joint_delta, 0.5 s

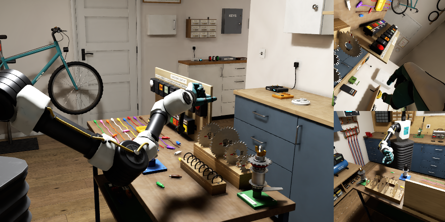R joints 21 50 87 17 -23 -57, 601 -614 298, 62 -78 -6, 78 62 2, 11, tips 15 28 125, 15 65 125, 6 44 75, -10 40 67, -21 39 60. Torso joints 378. Base. Camera -687 -718 581, 95 20 -25, 21 -98 1

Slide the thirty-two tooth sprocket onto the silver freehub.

R568489432664284437500t500500500i500500500m500500500l500500500 B500500500
